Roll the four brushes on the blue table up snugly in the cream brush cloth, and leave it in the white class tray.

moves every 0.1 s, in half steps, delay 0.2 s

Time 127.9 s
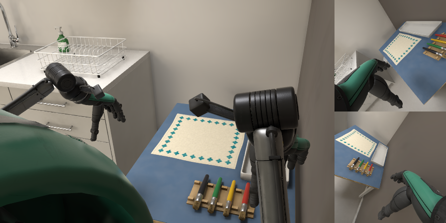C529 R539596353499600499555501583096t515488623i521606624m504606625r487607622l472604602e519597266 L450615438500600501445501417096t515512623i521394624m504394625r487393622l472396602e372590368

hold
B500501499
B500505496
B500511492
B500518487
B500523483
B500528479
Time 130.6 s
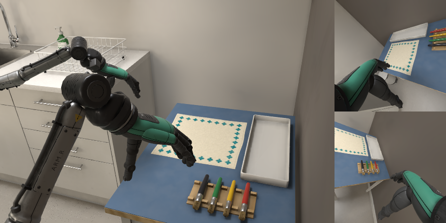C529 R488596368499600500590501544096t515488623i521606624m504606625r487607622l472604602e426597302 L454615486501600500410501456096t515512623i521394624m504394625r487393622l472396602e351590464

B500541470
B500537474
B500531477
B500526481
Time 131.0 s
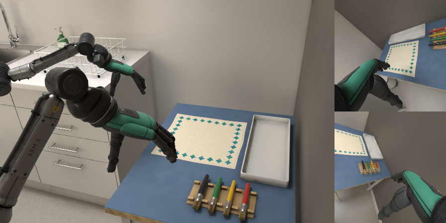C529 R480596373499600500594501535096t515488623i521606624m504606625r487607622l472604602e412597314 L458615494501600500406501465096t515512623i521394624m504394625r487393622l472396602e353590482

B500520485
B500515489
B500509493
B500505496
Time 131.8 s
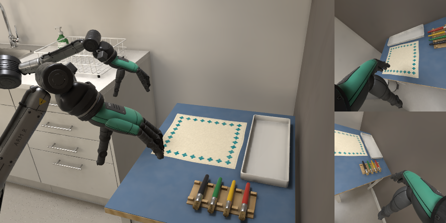C529 R474596377499600500596501528096t515488623i521606624m504606625r487607622l472604602e403597323 L462615499501600500404501472096t515512623i521394624m504394625r487393622l472396602e356590495

B522542468
B526550462
B529555457
R502500500 B532559454
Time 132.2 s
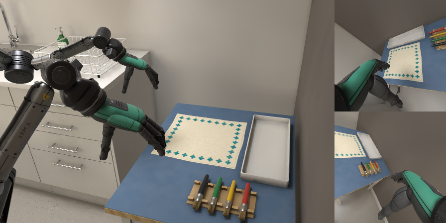C529 R476596382499600500598501522096t515488623i521606624m504606625r487607622l472604602e401597334 L471614505501600500402501478096t515512623i521394624m504394625r487393622l472396602e365590508

B534562452
B535565450
B535566449
B535565450
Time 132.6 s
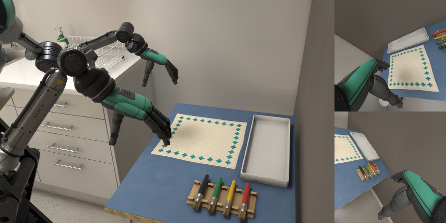C529 R479596393499600500600501510096t515488623i521606624m504606625r487607622l472604602e399597354 L489615515501600500400501490096t515512623i521394624m504394625r487393622l472396602e385590532

B533562452
B531558455
B528552459
B525546464
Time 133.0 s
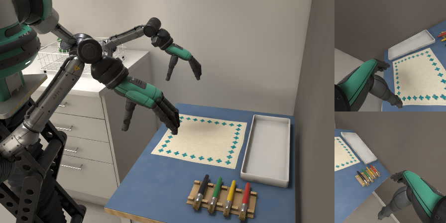C529 R485596405499600500600501496096t515488623i521606624m504606625r487607622l472604602e399597377 L512615525501600500400501504096t515512623i521394624m504394625r487393622l472396602e411590555

B520539469
B516531476
B511522483
B506512491
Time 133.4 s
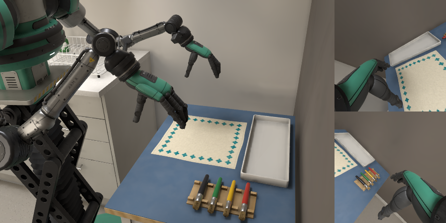C529 R490596412499600500599501485096t515488623i521606624m504606625r487607622l472604602e402597393 L530615529500600500401500515096t515512623i521394624m504394625r487393622l472396602e432590569

hold
hold
hold
hold
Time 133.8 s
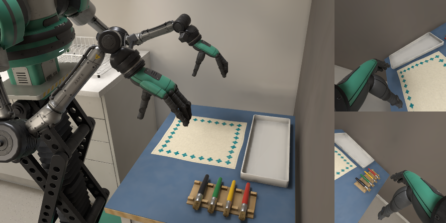C529 R492596415499600500598501482096t515488623i521606624m504606625r487607622l472604602e403597398 L535615530500600499402500518096t515512623i521394624m504394625r487393622l472396602e439590573

hold
hold
hold
hold
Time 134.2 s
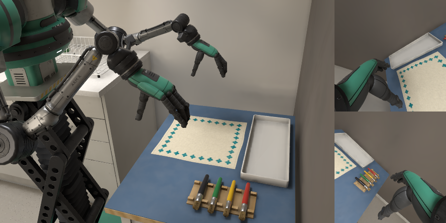C529 R491596414499600500598501482096t515488623i521606624m504606625r487607622l472604602e403597398 L534615529501600500402501518096t515512623i521394624m504394625r487393622l472396602e438590573

hold
hold
R520500503t500502501i500498501m500497500r500497500l500498501 L504488512500502500500t500498501i500502501m500503500r500503500l500502501
R544502505t500508501i500492501m500492500r500492500l500494503 L511474526500506500500t500492501i500508501m500508500r500509500l500506503
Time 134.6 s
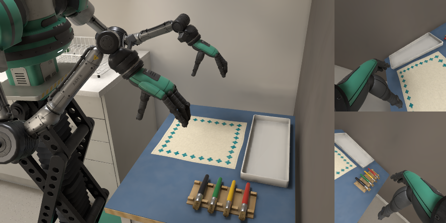C529 R491596414499600500598501482096t515488623i521606624m504606625r487607622l472604602e403597398 L534615529501600500402501518096t515512623i521394624m504394625r487393622l472396602e438590573

R576506508500502500500t500511501i500489501m500488500r500488500l500492504 L519454543500508500500t500489501i500511501m500512500r500512500l500508504
R600508509t500512500i500487500m500488500r500488500 L525442553500510500500t500488500i500513500m500512500r500512500
R618508511500504498500t500512500i500489500m500488500r500488500l501495502 L530432561500512500500t500488500i500511500m500512500r500512500l501504502
R624506511t500513500i500489500m500488500r500488500l501493503 L528432563500514502500t500488500i500511500m500512500r500512500l501507503
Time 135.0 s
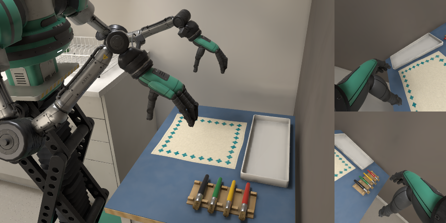C529 R499597415499600500598501482088t515495624i521598626m504599625r488599622l472599605e409596399 L536610533501600500402501521088t515505624i521402626m504401625r488401622l472401605e440587575

R624508513500504498500t500514500i500488500m500488500r500488500l500489503 L528432563500514502500t500486500i500512500m500512500r500512500l500512503
R622506513500504496500t500513500i500488500m500488500r500488500l500485502 L526434559500512500500t500494500i500506500r500507500l500509502
R620508513t500503500i500499500m500499500r500495500l500490500e579434518 L519446547500510500500t500492500i500503500m500501500r500505500l500509500
R612506511498504496500t501512498i500494499m500497499r500495500l500493500e574420502 L513462534500508500500t500501500i500502500m500502500r500502500l500501500
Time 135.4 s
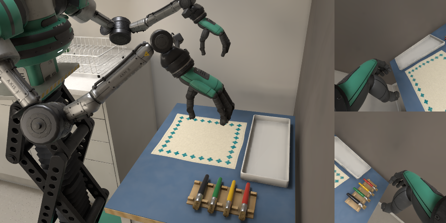C529 R523599417498600501598502480058t515511624i521583626m504584625r488584622l472590609e427589405 L541597545500600500405500530058t515490624i521417626m504416625r488416622l473410609e445580579

R590504506t500501500i500497500m500496500l500500499e558424496 L506480516t500497500i500504500m500504500r500503500l500505500
R562504502t500502500m500495500l500497500e540444501 Lt500494500i500505500m500503500
R530502499t500500501m500500501e520472501 Lt501480497i500510499m500505499r500502500
R510500500t501513498i500493499m500498499e506492500 Lt499500500i500501500m500501500
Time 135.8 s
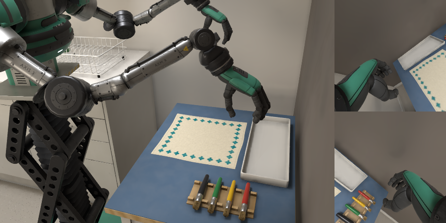C529 R545601420499600499598501478040t516521623i521575625m504578625r488576622l472579609e441574408 L545589553500600500406500535049t515486624i521421625m504421625r488421622l472417609e448575581

R500498500t499500500i500499500m500499500 L498498500t500504500i500498500
Rt499497500i500501500
hold
hold
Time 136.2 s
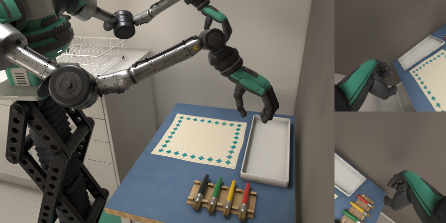C529 R549601421500600499598500478031t516527623i521571625m504575625r488575622l472577609e444570408 L544589553500600500406500535039t515479624i521426625m504424625r488423622l472421609e448575581

L500502500
R500504500 L500506500
R500512500e500516506 L500514500e500512500
R500524500e500530508 L500524500e502524500
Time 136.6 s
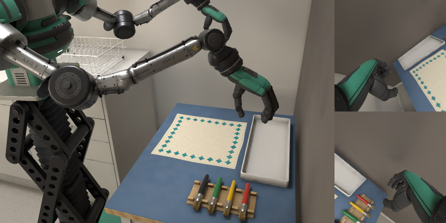C529 R549601420500600500598500478040t515520624i521574625m504575625r488575622l472577609e444570408 L545588553500600500406500535043t515482624i521424625m504424625r488423622l472421609e448575581

R500538500e502546506 L500536500e502538502
R500544500e502552504 L500542500e502546502
R500552502e500556506 L500550500e500550502
R500556500e500556506 L500556500e498550502
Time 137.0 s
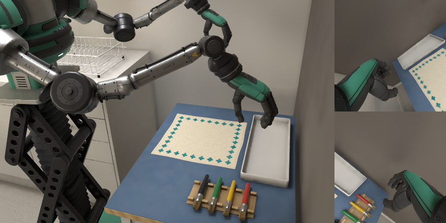C529 R549606420500600500598500478040t515520624i521574625m504575625r488575622l472577609e444575409 L545593553500600500406500535043t515482624i521424625m504424625r488423622l472421609e448579581

R500550500e502552504 L500550500e500546502
R500544500e502550502 L500546500e502544502
R500538500e504548502 L500538500e504542502
R500542500e504548500 L500540500e502544502
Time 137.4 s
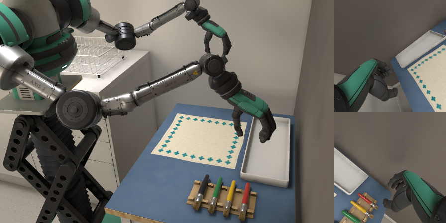C529 R549617420500600500598500478040t515520624i521574625m504575625r488575622l472577609e444587410 L545604553500600500406500535043t515482624i521424625m504424625r488423622l472421609e448589581

R500542500e504550500 L500540500e502544504
R498544500500500502500e504552500 L498546500500500502500e502546504
R498542500e504554500 L500542500e504546504
R500546500e504554500 L500544500e504548504
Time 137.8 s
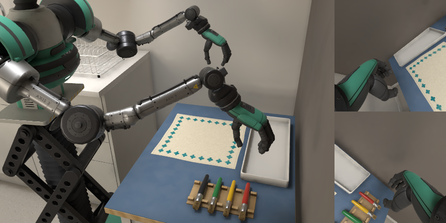C529 R549626420500600500598500478040t515520624i521574625m504575625r488575622l472577609e444597410 L545613553500600500406500535043t515482624i521424625m504424625r488423622l472421609e448598582

R502546500e504556500 L500546500e502548504
R500544500e504556500 L500546500e502550504
R500544500e504558498 L500544500e502550504
R500546500e504558498 L500544500e502550504
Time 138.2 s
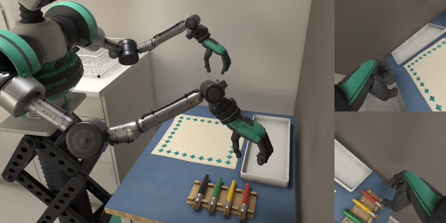C529 R549635420499600500598501478040t515520624i521574625m504575625r488575622l472577609e445608410 L545622553499600500406499535043t515482624i521424625m504424625r488423622l472421609e449608583

R500546500e504558498 L498546500e502550504
R500548500e504558500 L500548500e502548506
R498546500e504558500 L500546500e502548506
R498544500e504558500 L500544500e502546506
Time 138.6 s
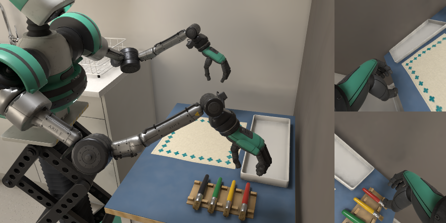C529 R549644420499600500598501478040t515520624i521574625m504575625r488575622l472577609e446619410 L545631553499600500406499535043t515482624i521424625m504424625r488423622l472421609e449618583

R500540502e506556498 L500540500e502546506
R500544502e506558498 L498544500e502548506
R500544500e506560500 L498544500e502548506
R500538500e506560500 L500538500e504546508
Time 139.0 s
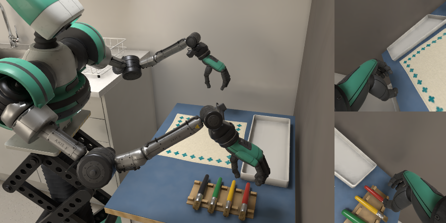C529 R549653420499600500597501478040t515520624i521574625m504575625r488575622l472577609e447631410 L545641553499600500406499535043t515482624i521424625m504424625r488423622l472421609e450627585

R500528500e510556500 L500528500e508542508
R500516500e508542500 L500516500e506532508
R500506500500500498500e504522502 L498506500500500498500
Re500506502
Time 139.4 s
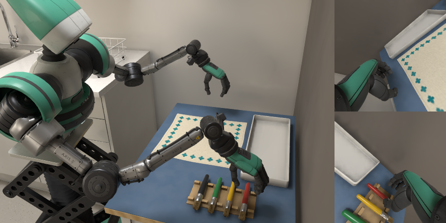C529 R549661420499600500597501478040t515520624i521574625m504575625r488575622l472577609e448642410 L545648553499600500406499535043t515482624i521424625m504424625r488423622l472421609e451636586

R496500500
hold
hold
L502504500
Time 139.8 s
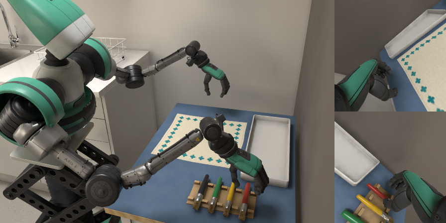C529 R549661420500600500597499478040t515520624i521574625m504575625r488575622l472577609e449645410 L544648553501600500406500535043t515482624i521424625m504424625r488423622l472421609e451638587

R500502500
Le507524474
Le513544448
L500502498e516552432
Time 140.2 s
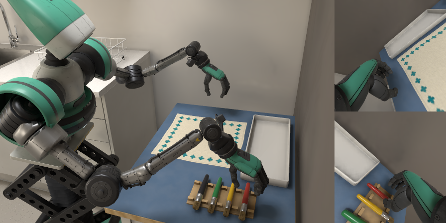C529 R549661420500600500597500478040t515520624i521574625m504575625r488575622l472577609e449645410 L545649553500600500406500535043t515482624i521424625m504424625r488423622l472421609e451638587

Le518546431
L500500498e518540429
Le520534427
Le520526425
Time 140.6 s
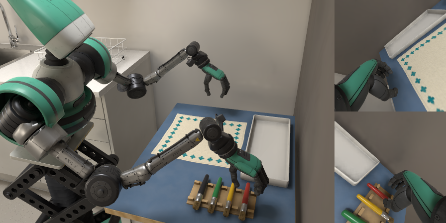C529 R549661420500600500597500478040t515520624i521574625m504575625r488575622l472577609e449645410 L545649553500600500406500535043t515482624i521424625m504424625r488423622l472421609e454647575

Le516518440
hold
hold
hold
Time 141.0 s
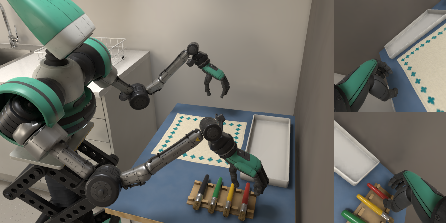C529 R549661420500600500597500478040t515520624i521574625m504575625r488575622l472577609e449645410 L545649553500600500406500535043t515482624i521424625m504424625r488423622l472421609e458653561

R500502500m500499500r500499500l500499500
R502514502t500501500i500498500m500498500r500495500l500496500e498498492
R504528504t501507499i500496499l500496500e496498482
R504540506t500501500i500498500m500498500r500498500l500498500e495496478
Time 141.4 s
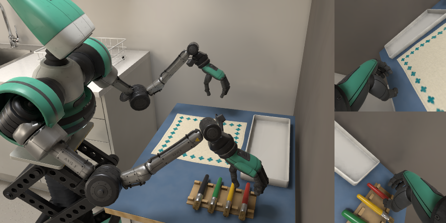C529 R549661420500600500597500478040t515520624i521574625m504574625r488575622l472577609e449645410 L545649553500600500406500535043t515482624i521424625m504424625r488423622l472421609e458653560

R504542506500500502500t500503500i500498500r500499500l500499500e495498480
R504538506t501513498i500493499m500495499e496500490
R502532502t500500501i500499500m500499500
R500524502t501510498i500495499m500496499
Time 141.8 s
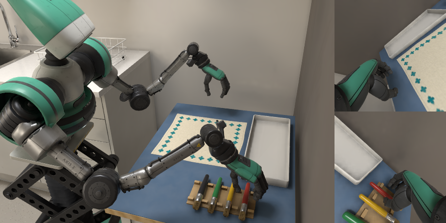C529 R550668422500600500598500478034t515523624i521572625m504572625r488571622l472573609e448645406 L545649553500600500406500535043t515482624i521424625m504424625r488423622l472421609e458653561

R498520502t499494501i500503501m500500501
R500512500
hold
R500504500t500495501m500502500 L500500500
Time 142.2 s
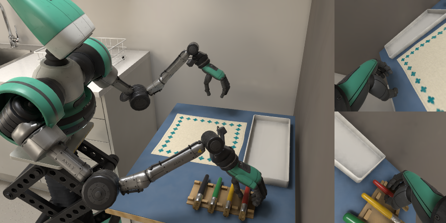C529 R550674422499600500597501478023t516531623i521567625m504569625r488570622l472573609e447646406 L545649553500600500406500535043t515482624i521424625m504424625r488423622l472421609e458653561

Rt500496501
Rt500496501
R498504500t500503501i500496500m500495500r500495500l500495500
R498502500m500495500
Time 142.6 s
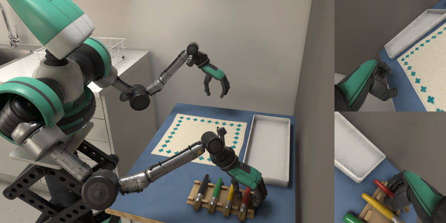C529 R550674422500600500597500478029t515526624i521569625m504570625r488570622l472573609e447646406 L545649553500600500406500535043t515482624i521424625m504424625r488423622l472421609e458653561

Rt500504500i500495500m500495500r500495500l500495500
R500502500t500505500i500495500m500495500r500495500l500495500
Rt500506499i500495500m500495500r500495500l500495500
Ri500495500m500495500r500495500l500495500
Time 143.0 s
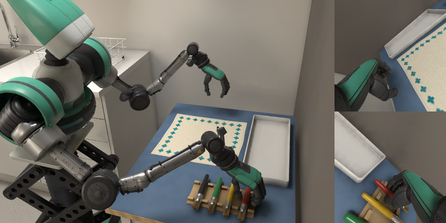C529 R550673422499600500597501478023t515527625i521565625m504566625r488566622l472568609e447646406 L544649553500600500406500535043t515482624i521424625m504424625r488423622l472421609e458653561

Rt500506500i500495500m500495500r500495500l500495500
Rt500501500i500499500m500500499r500495500l500494500
Rt501506498i500497499m500500499
Rt501511496i500495498m500499499
